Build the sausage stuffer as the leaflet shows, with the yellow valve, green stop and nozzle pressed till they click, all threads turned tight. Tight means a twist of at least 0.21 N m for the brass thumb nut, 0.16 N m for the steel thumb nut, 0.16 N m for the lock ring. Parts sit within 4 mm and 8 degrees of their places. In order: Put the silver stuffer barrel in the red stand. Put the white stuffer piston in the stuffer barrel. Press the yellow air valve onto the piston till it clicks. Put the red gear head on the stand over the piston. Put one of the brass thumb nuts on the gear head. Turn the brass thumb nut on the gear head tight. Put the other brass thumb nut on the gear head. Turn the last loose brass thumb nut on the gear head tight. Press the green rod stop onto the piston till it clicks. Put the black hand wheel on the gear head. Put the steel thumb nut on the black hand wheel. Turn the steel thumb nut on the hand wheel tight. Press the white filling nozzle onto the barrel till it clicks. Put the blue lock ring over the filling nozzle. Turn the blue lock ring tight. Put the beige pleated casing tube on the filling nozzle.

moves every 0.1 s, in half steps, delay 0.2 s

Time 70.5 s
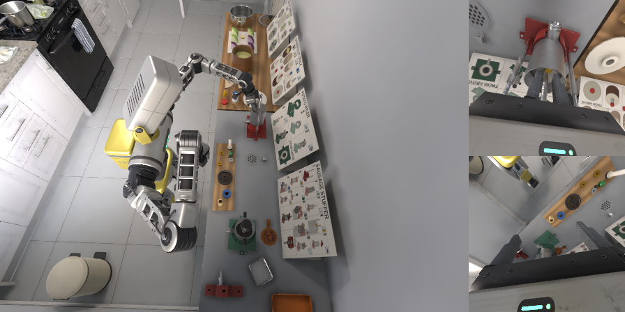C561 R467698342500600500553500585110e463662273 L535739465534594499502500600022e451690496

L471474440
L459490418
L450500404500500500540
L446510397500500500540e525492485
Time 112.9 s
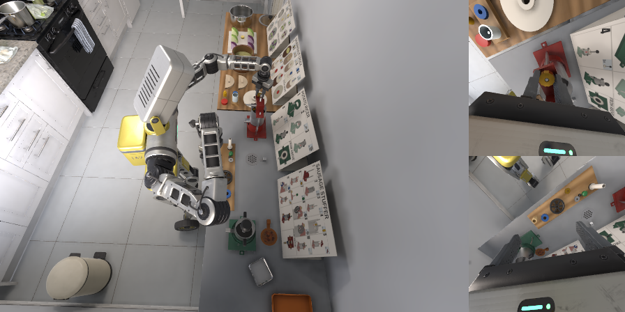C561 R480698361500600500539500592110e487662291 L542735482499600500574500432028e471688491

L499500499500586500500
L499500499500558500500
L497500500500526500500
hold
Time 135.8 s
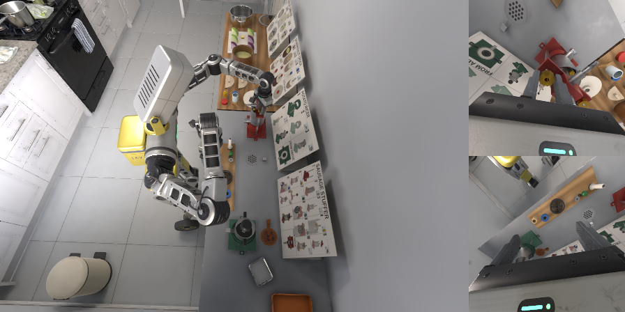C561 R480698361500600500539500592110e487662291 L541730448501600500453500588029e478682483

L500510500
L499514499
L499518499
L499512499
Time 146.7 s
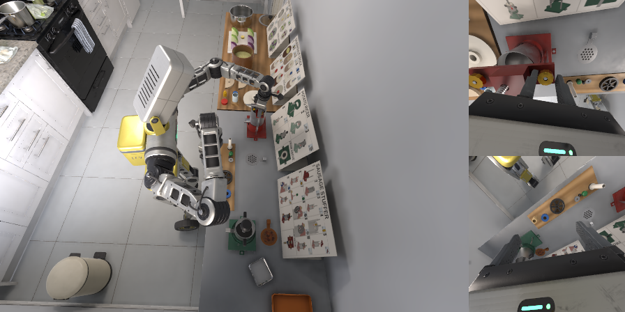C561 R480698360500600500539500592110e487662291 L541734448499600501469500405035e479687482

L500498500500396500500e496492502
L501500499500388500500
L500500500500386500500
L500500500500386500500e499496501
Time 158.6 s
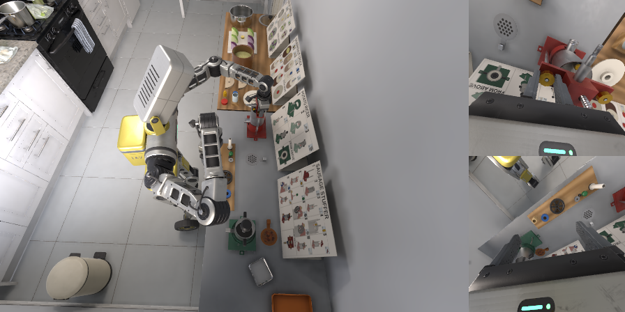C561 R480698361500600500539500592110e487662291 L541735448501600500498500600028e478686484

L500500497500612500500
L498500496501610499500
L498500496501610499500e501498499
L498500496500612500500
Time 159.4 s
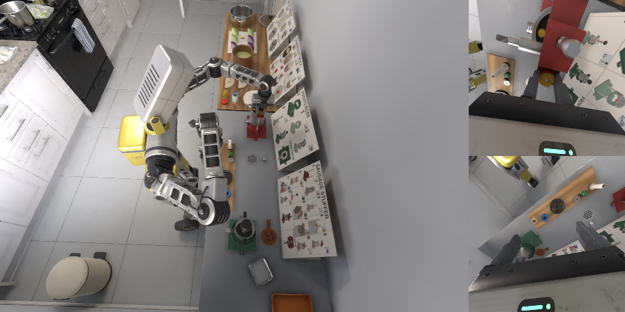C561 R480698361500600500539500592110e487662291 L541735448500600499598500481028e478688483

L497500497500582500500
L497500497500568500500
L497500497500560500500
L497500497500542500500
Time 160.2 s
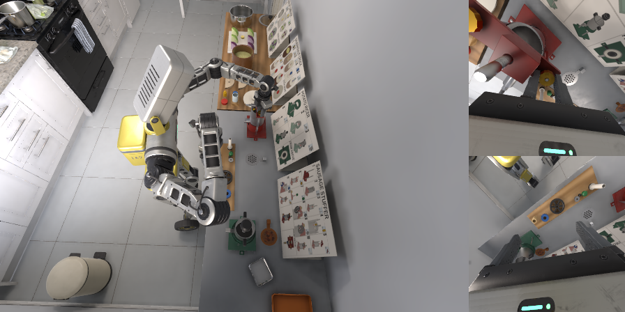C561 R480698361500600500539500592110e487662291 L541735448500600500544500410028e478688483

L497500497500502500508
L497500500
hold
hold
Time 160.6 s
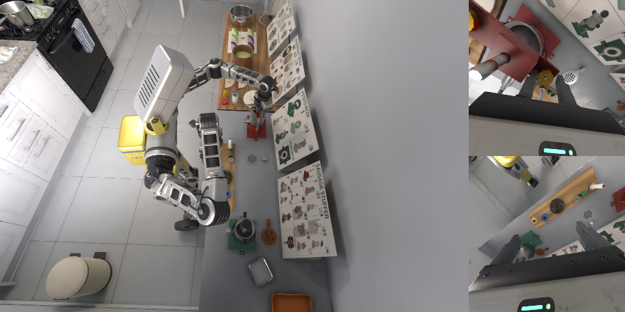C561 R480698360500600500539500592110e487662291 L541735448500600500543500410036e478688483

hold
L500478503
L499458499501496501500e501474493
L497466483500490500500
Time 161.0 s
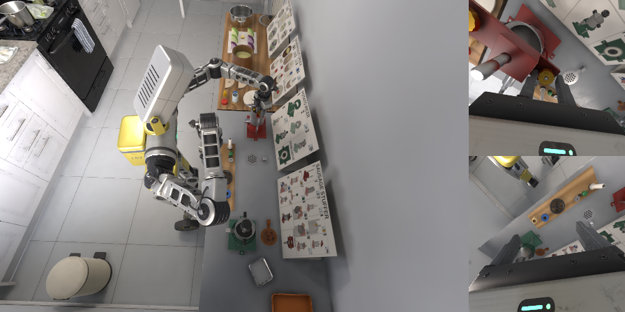C561 R480698360500600500539500592110e487662291 L541735448499600500542500409036e478688483

L493494461500484500500
L491524439500472500500
L486546421500460500500
L479560412500448500500
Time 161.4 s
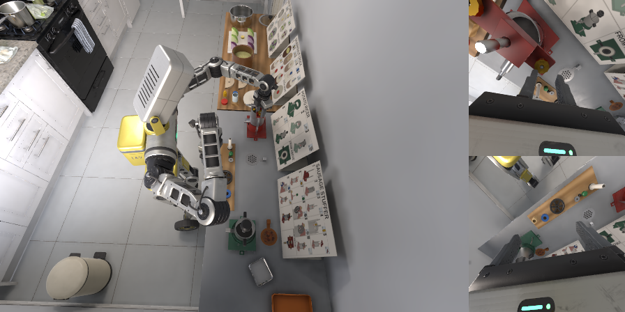C561 R480698361500600500539500592110e487662291 L540730442500600500551500414036e479685481

L473564412500440500500e518524473
L462564423500436500500e512524481
L451564435499434501500e508524486
L438564447499434501500
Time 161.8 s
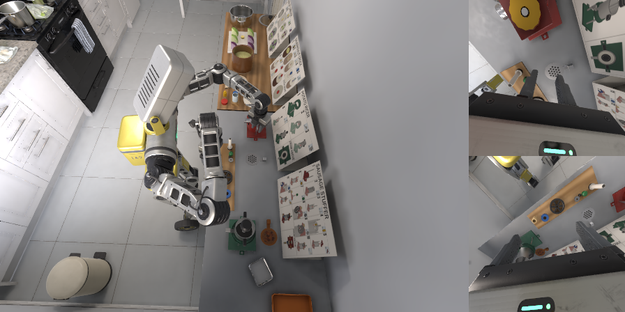C561 R480698361500600500539500592110e487662291 L535743423500600500581501441036e483690475

L427562461500436500500
L414562474499436499500
L406566483500438500500
L412562489499448501500
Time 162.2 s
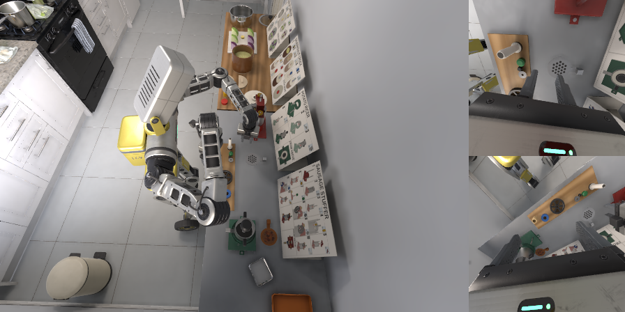C561 R480698360500600500539500592110e486662291 L520757413500600500599500485036e484696474

L425556490499460501500
L452550493499474501500e493524504
L477544498500488500500
L493526499500496500500
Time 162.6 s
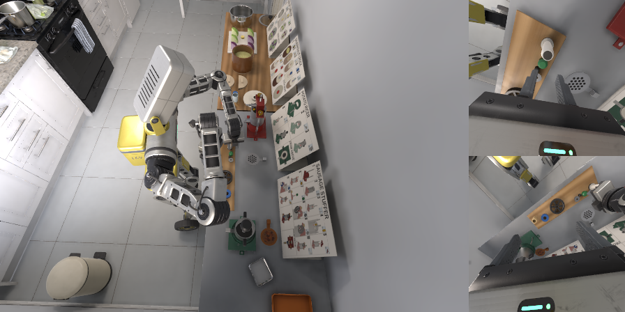C561 R480698361500600500539500592110e486662291 L502770410500600499598500520036e481703479

L497510500
hold
hold
hold
L500516500
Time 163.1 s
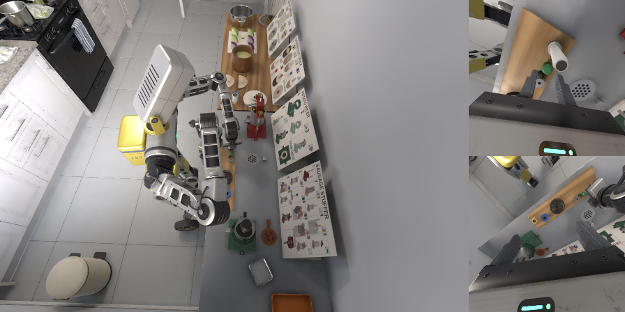C561 R480698361500600500539500592110e487662291 L501775410500600499597500524036e480706479

L501532501
L500540500
L500542500
L500538500
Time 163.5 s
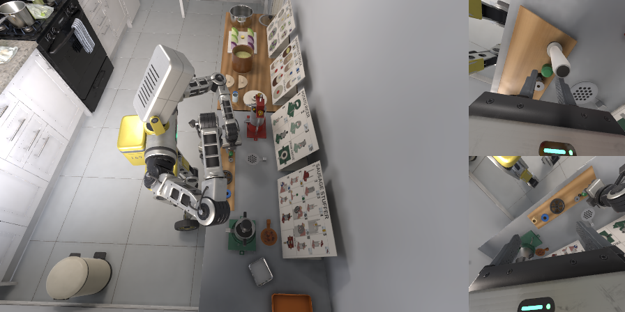C561 R480698361500600500539500592110e487662291 L501780410500600499597500524036e480708478

L500530500
L500518500
hold
hold
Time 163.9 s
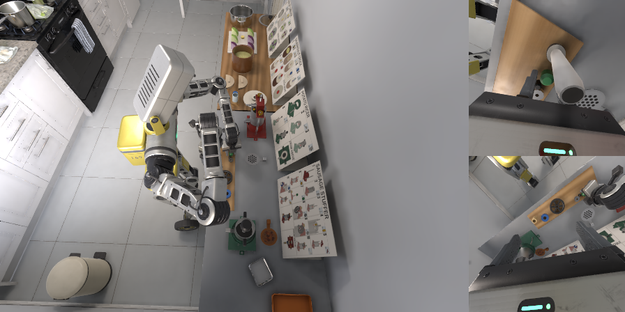C561 R480698361500600500539500592110e487662291 L501787410500600499597500524036e480712477

L500500500500500500464
hold
hold
hold
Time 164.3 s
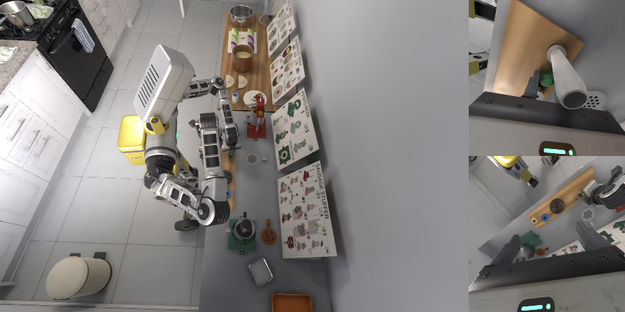C561 R480698361500600500539500592110e487662291 L501787410500600499597500524025e480713477

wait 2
L500474500
L503448500500498500500
L518428501500492500500e509458503
L534416502501484501500
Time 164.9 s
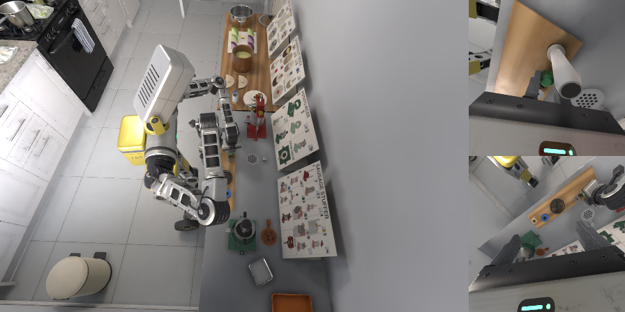C561 R480698361500600500539500592110e487662291 L501784410500600499597500524025e480712477

L554406504500472500500
L565402507500464500500
L570400513500460500500
L569400521500456500500
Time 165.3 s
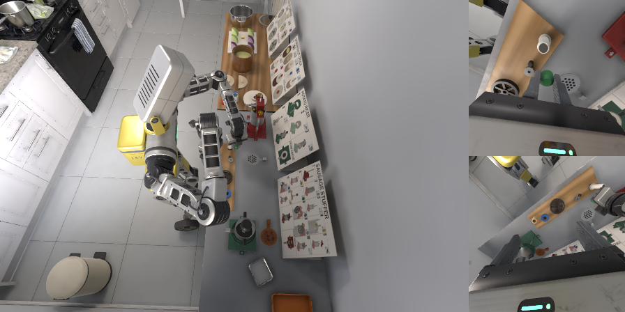C561 R480698361500600500539500592110e487662291 L510765411500600499592500539025e482702478

L563402535500452500500e500452500
L558406552500450500500e495448506
L550412569500448500500
L542416581500448500500
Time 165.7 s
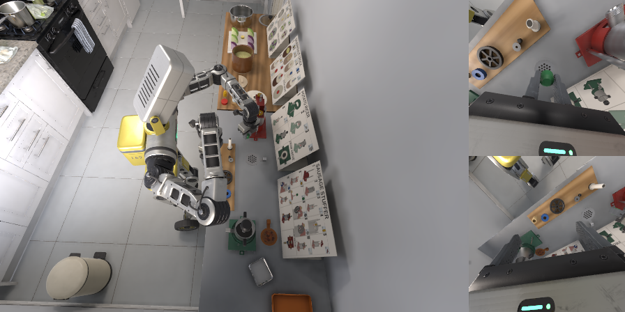C561 R480698361500600500539500592110e487662291 L526741419500600499570500571025e482689477

L535422591500448500500
L531428595501450499500
L528430598501454499500
L527432600500458500500
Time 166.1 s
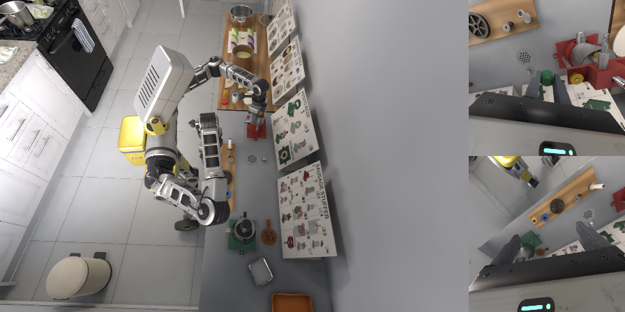C561 R480698361500600500539500592110e486662291 L533725435500600499541501591025e479684481

L524438591500464500500e487468507
L522448581500470500500e490470502
L518462566501478499500
L514480549501486499500
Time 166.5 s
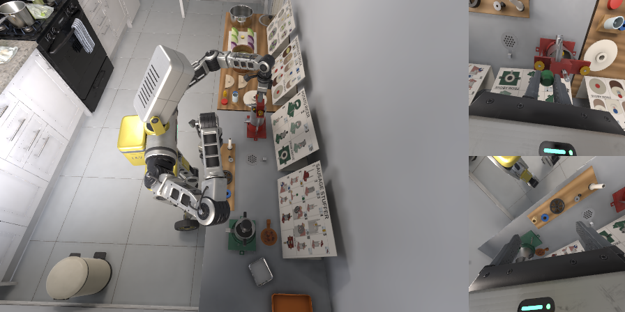C561 R480698361500600500539500592110e487662291 L539709458501600499510501600025e475676484

L508506529
L505526513501496501500
L502524504
hold
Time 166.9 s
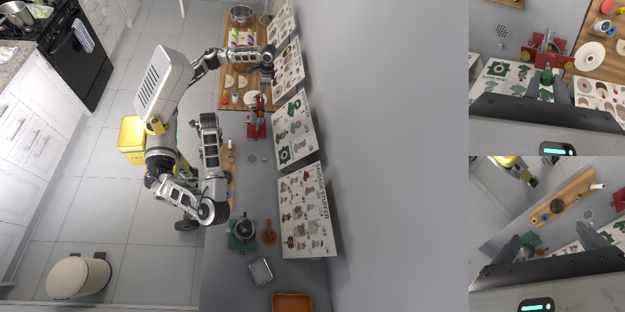C561 R480698361500600500539500592110e487662291 L541709465501600499502501600025e475676484

hold
hold
hold
L501512499500500497500
L501526499500502497500
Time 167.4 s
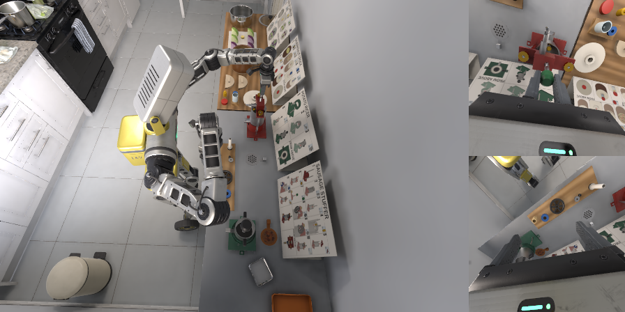C561 R480698361500600500539500592110e487662291 L541711465501600499502501600025e475677485

L500528500
L500520500
L500516500
L500518500
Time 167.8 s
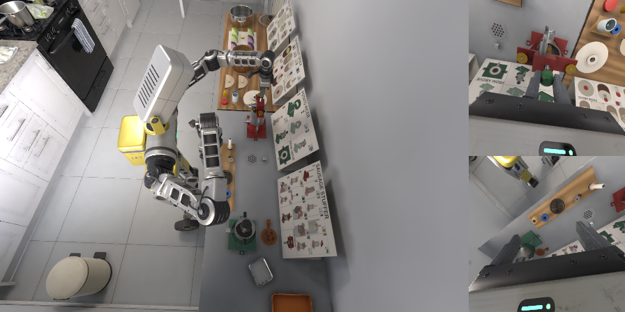C561 R480698361500600500539500592110e487662291 L542715465502600499503501600025e474679486

hold
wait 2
L500512500
L500518500
L501524501
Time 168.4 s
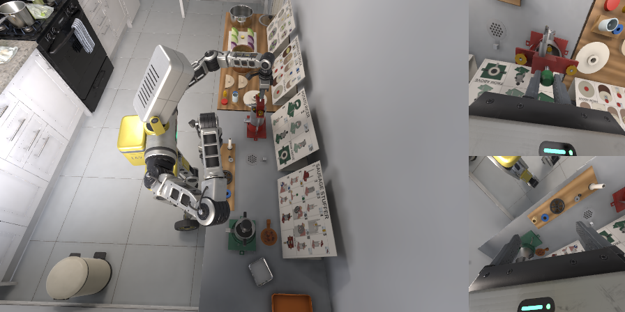C561 R480698361500600500539500592110e487662291 L541717465502600500503500600025e474680487

L501528499
hold
hold
hold
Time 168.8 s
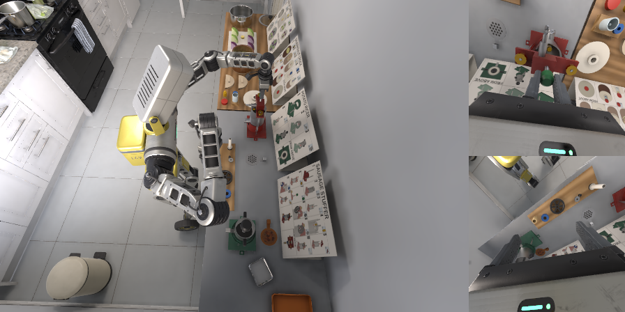C561 R480698360500600500539499592110e487662291 L541718465503600500503500600025e474681487

L500524500
L500518500
L500512500
L501508499500500503513
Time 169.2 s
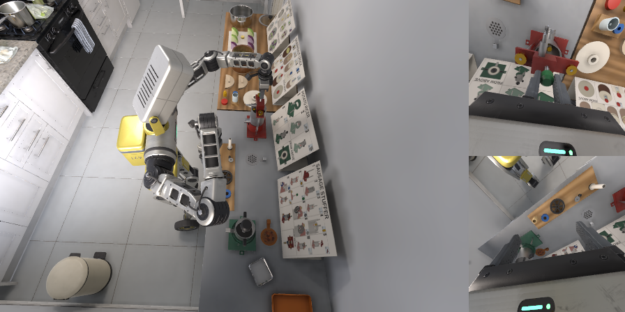C561 R480698360500600500539500592110e487662291 L541718465503600500503500600025e474681487

hold
L500506500
hold
hold
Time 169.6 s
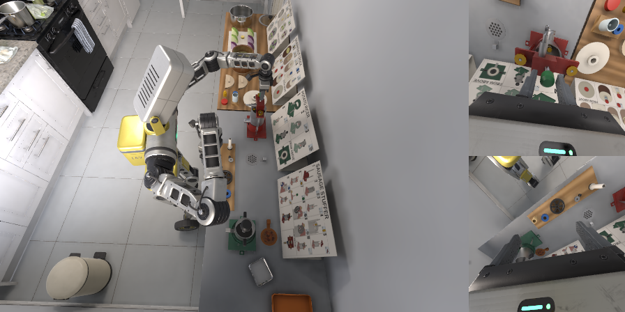C561 R480698361500600500539500592110e487662291 L542719465502600500503500600038e474681487

hold
hold
L501474499
L498452493e498472490
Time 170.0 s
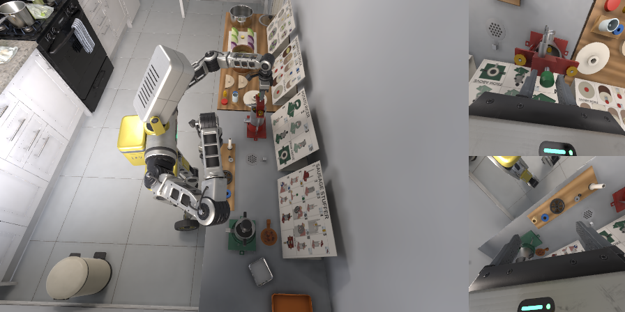C561 R480698361500600500539500592110e487662291 L542719465502600500503500600038e474681487

L494456475
L489474454
L482490428
L476504412
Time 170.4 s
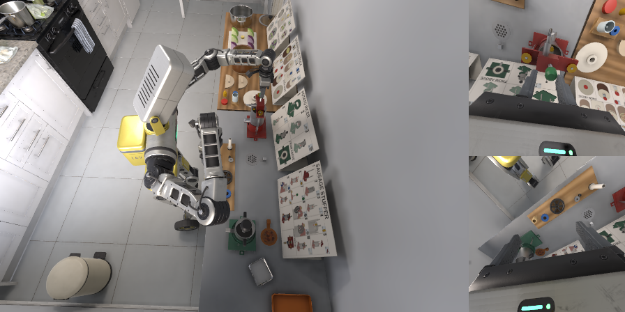C561 R480698361500600500539500592110e487662291 L541711461502600500503500600038e474677485

L474526402
L474546399500500500540e516514483
L476568403500500500540e518520481
L476582409497500500540e521532481
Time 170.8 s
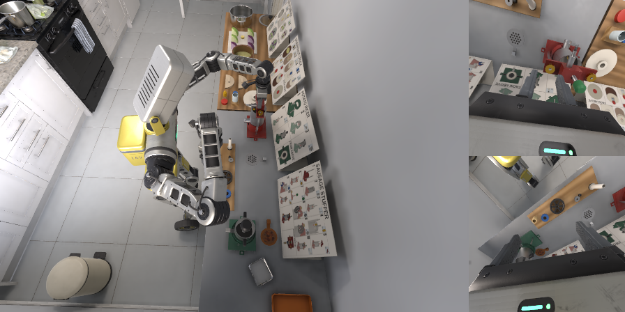C561 R480698361500600500539500592110e487662291 L535715439502600500503500600050e478678481

L479584420497500500526e522532477
L482576434e520528475
L486560448e516528480
L490542464
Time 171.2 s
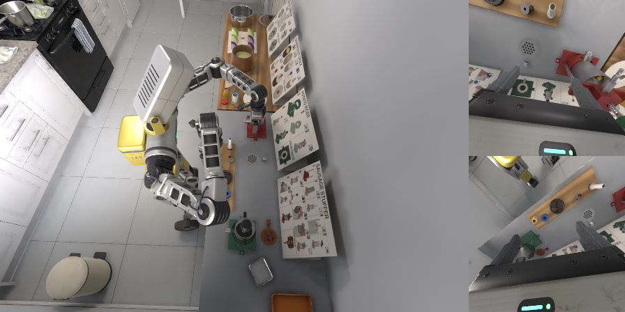C561 R480698361500600500539500592110e487662291 L530733422502600500503500600104e482684476

L495524482
hold
hold
L500498500
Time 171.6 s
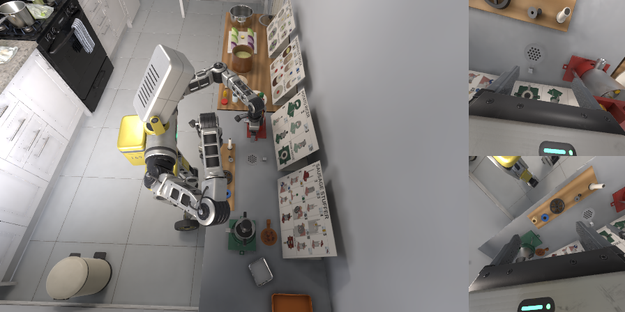C561 R480698361500600500539500592110e487662291 L529739417502600500503500600104e484687474

B499500500
B492500501
B478500502
B463500503
B452500504
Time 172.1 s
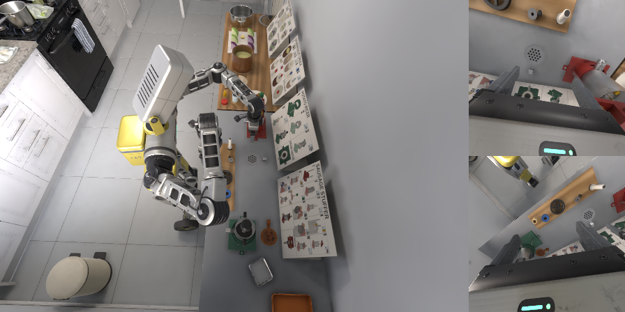C561 R477698360500600500539500592110e483662291 L526739417502600499502501600104e479688474

B445500504
B443500504
B446500504
B453499504
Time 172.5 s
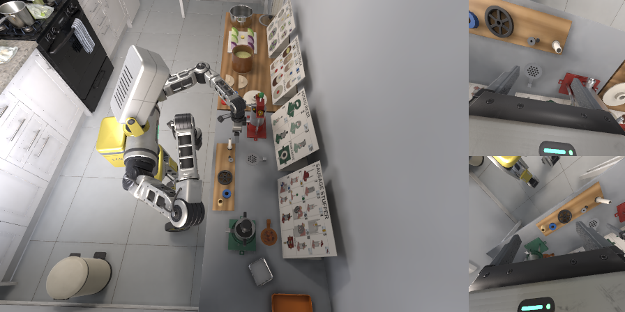C561 R457698359500600500538500592110e467662289 L505739415502600499501501600104e462687473

B465499503
B480500502
hold
hold
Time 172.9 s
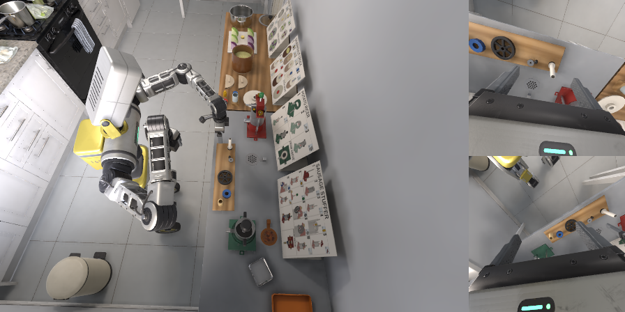C561 R438698356500600500537499593110e448662287 L485738414503600499500501600104e441687471

hold
hold
hold
hold
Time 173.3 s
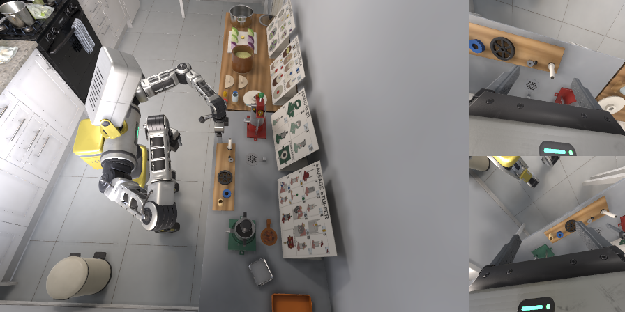C561 R438698357500600500537500593110e447662287 L486739414502600499500501600104e439687471

hold
L504514479500502500500
L507532455500506500500
L511548430501512501500
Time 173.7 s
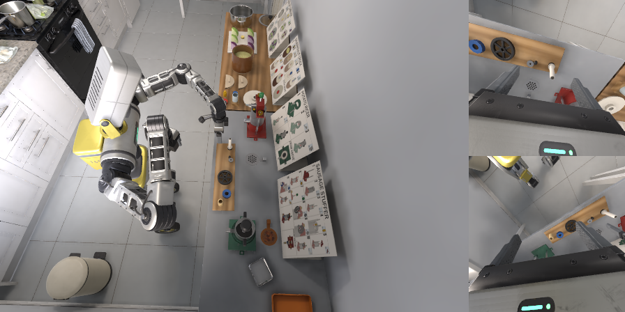C561 R438698357500600500537500593110e446662287 L486740412502600499501501600104e440688469

L513556416501516501500
L516562408500518500500
L517564406500520500500
L514564406500520500500e518528405
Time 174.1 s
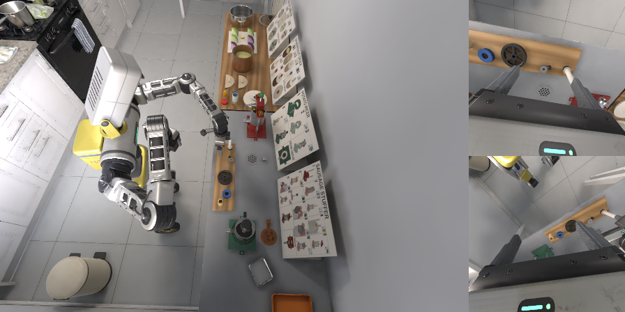C561 R438698357500600500537500593110e446662287 L489751395501600500512500599104e446694454

L514562409500518500500
L513556422500516500500
L509552437500512500500
L507546463500506500500
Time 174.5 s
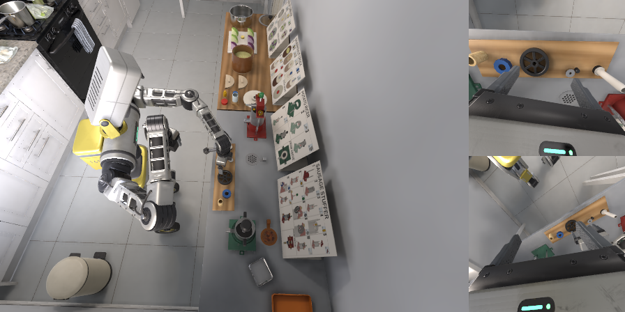C561 R438698357500600500537500593110e446662287 L491763378500600500524500597104e449699438

L504538484
L501522496
L501508499
hold
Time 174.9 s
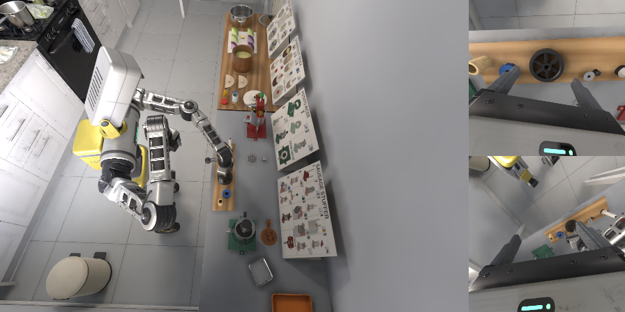C561 R438698357500600500537500593110e446662287 L492772371499600500528500596104e447705426

L500500500
hold
hold
hold
L501520501
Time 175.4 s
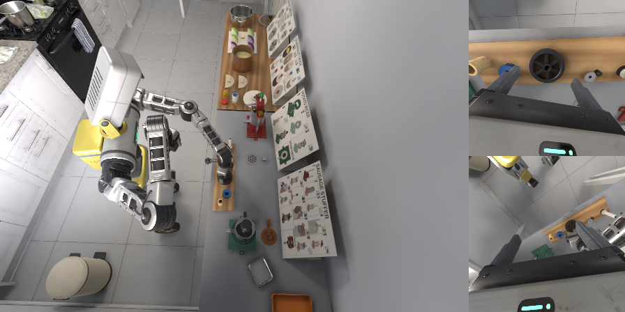C561 R438698357500600500537500593110e446662287 L492773371500600500528500596104e447706426

L501540501
L500548500
L500548500
L500546500
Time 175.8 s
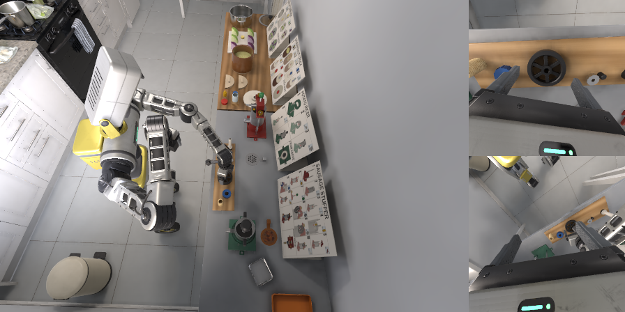C561 R438698357500600500537500593110e446662287 L493778371500600500528500596104e447709425

L500538500
L500522500
hold
hold
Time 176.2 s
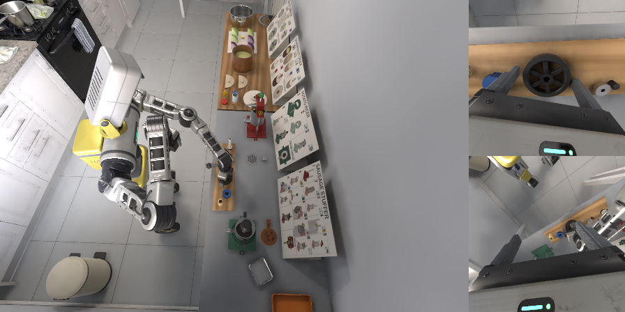C561 R438698357500600500537500593110e446662287 L493787371500600500528500596104e445714422

L500500500500500500460
L501500501500500500460
L500500500500500500460
L500500500500500500490
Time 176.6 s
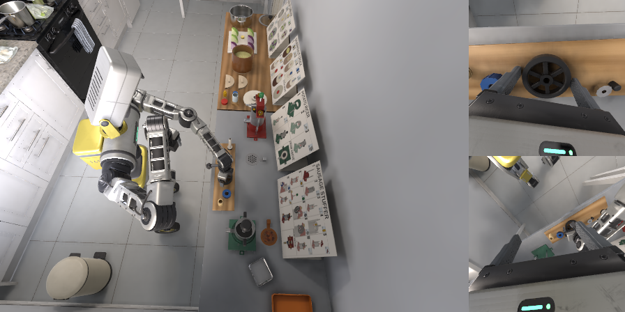C561 R438698357500600500537500593110e446662287 L493788371500600500528500596087e445714422

L500500500500500500490
L500500500500500500490
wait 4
L500474500e506478511
L502446504500502497500
L505430524500502489500
L508426546501504479500
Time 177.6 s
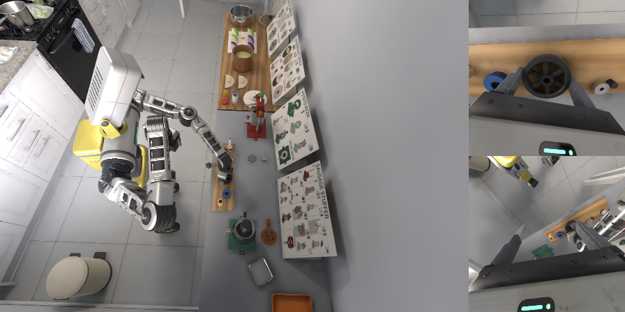C561 R438698357500600500537500593110e446662287 L493782371501600500529500596087e446710424

L518422572499506466500
L523420590500508456500
L523426604501508446500e477440632
L523434612504508440500
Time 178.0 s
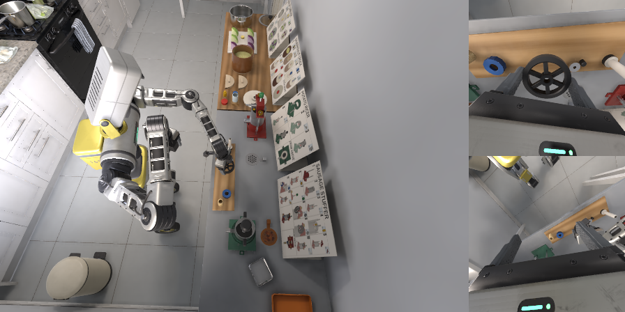C561 R438698357500600500537500593110e446662287 L496765386526597500531492595087e447699448

L523440615504510438500
L525444614505510436500
L523450615507508435500
L523450615507506435500
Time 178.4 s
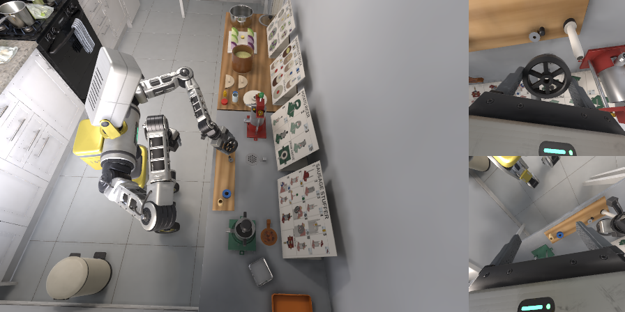C561 R438698357500600500537500593110e446662287 L501753408562578499531477592087e440692469

Re501500499 L522450620507506435500e412528588
L519448623509504435500e406530576
L515450621510504440500e410528561
L515452618508502447500
